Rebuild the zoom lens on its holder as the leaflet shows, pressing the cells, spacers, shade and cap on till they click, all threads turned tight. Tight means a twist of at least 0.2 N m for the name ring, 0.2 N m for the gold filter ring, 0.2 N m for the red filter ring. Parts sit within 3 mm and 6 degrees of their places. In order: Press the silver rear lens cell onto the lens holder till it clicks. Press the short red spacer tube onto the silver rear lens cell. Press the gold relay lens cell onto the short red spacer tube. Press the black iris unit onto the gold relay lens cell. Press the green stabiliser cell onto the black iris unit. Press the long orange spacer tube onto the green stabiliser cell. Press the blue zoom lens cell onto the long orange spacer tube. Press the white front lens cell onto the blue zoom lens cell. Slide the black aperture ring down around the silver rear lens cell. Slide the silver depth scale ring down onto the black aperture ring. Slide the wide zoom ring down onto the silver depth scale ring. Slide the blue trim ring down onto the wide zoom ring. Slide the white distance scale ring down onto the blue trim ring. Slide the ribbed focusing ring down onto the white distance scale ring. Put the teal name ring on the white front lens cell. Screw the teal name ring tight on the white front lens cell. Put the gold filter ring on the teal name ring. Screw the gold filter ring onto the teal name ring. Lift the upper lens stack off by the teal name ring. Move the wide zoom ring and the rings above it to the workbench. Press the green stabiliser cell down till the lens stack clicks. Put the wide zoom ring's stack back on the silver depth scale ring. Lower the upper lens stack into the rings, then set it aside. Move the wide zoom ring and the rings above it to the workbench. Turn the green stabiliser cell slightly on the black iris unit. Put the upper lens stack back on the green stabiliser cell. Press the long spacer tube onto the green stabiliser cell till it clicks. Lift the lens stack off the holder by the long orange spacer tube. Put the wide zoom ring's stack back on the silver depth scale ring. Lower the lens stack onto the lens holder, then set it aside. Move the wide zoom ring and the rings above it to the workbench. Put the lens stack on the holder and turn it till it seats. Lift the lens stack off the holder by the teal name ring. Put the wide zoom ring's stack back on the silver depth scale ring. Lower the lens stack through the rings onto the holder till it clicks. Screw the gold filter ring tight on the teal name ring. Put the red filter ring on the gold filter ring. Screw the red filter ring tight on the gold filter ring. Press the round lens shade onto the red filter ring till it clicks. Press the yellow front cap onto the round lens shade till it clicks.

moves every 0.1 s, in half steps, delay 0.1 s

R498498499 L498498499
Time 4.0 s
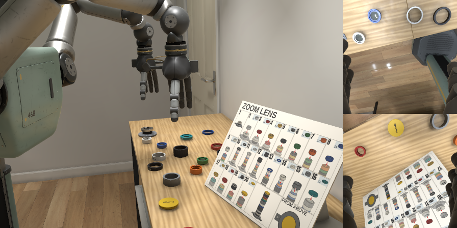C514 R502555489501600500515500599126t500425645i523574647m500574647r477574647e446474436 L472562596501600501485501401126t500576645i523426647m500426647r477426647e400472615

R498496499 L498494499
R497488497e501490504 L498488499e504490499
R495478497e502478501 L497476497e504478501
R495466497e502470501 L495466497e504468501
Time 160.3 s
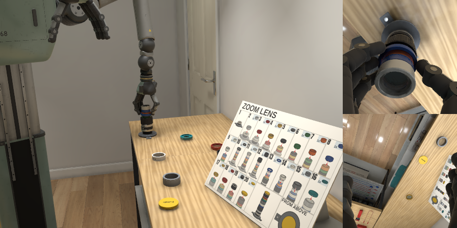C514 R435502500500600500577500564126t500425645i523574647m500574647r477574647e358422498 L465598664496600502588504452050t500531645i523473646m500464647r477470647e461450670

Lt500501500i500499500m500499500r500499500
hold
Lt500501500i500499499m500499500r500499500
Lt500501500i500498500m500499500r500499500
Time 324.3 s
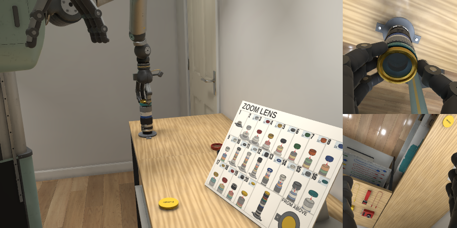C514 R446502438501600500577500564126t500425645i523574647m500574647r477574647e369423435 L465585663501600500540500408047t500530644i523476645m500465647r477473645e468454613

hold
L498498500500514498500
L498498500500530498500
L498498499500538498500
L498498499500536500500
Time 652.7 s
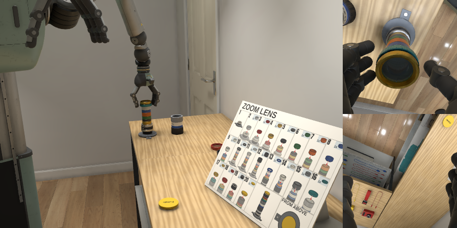C514 R446502438501600500577500564126t500425645i523574647m500574647r477574647e369423436 L464588663500600501409500458070t500542644i523459646m500455646r477459646e444448627

L499498502498598500500m500502500
L497498503500600500500
L497498505500598498500
L499498502500598498500
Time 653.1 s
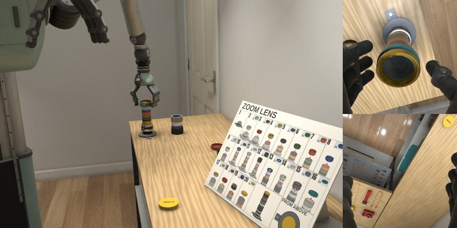C514 R446503438501600500577500564126t500425645i523574647m500574647r477574647e369423436 L464588664500600500407499538072t500545644i523457646m500456646r477456646e452449623

L499498502500600500500
L498498500500600500500
L500498500500598500500
L500498500500598500500
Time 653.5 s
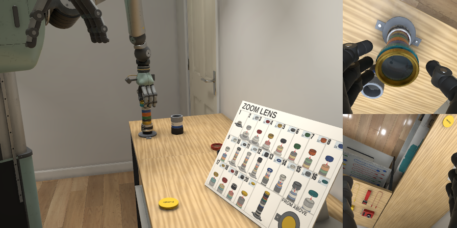C514 R446502438501600500577500564126t500425645i523574647m500574647r477574647e369423436 L464588664500600500458500591072t500545644i523457646m500456646r477456646e459452619

L500498500500598500500
L498498500498598500500
L498498500498598500500
L498498500500598498500
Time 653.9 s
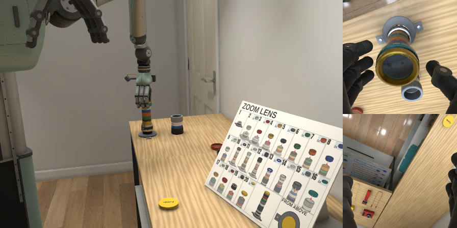C514 R446503438501600500577500564126t500425645i523574647m500574647r477574647e369423436 L464588664499600501532500595072t500545644i523457646m500456646r477456646e466455616

L500498500500600498500
L500498498500598500500
L498498499500598500500
L497498497498600500500
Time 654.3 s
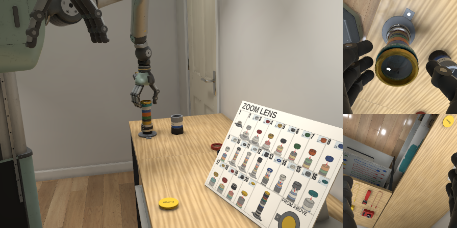C514 R446502438501600500577500564126t500425645i523574647m500574647r477574647e369423435 L465588664500600501588500548072t500545644i523457646m500456646r477456646e470458613

L498498499498598500500
L496498499500598500500
L495498497500598498500
L495498497498598499500
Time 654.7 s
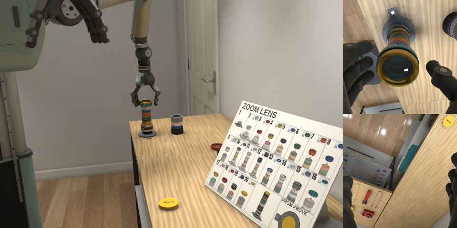C514 R446503438501600500577500564126t500425645i523574647m500574647r477574647e369423435 L465588663500600500599501484072t500545644i523457646m500456646r477456646e473461610

L498498499498598500500
L496498499500598500500
L496500499500592500500
L496500499500558500500
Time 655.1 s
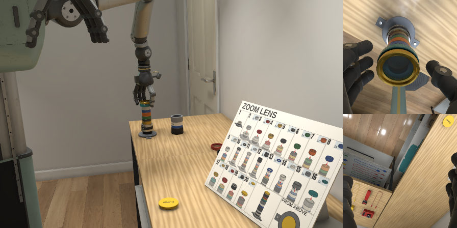C514 R446503438501600500577500564126t500425645i523574647m500574647r477574647e369423435 L464588663500600500553500415072t500545644i523457646m500456646r477456646e476464609

hold
hold
hold
L496498499t500496500i500504500m500504500r500504500
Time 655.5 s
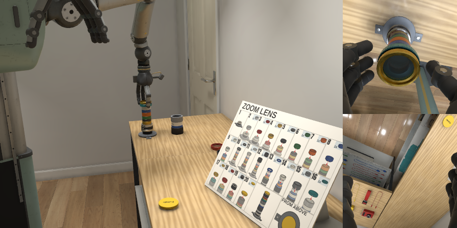C514 R446503438501600500577500564126t500425645i523574647m500574647r477574647e369423435 L464588663500600501530501405072t500545644i523457646m500456646r477456646e476464608

L497498497i500502500m500502500r500502500
Lt500487499i500506500m500506500r500506500
Lt500498500i500502500m500502500r500502500
Lt500497500i500505500m500505500r500505500
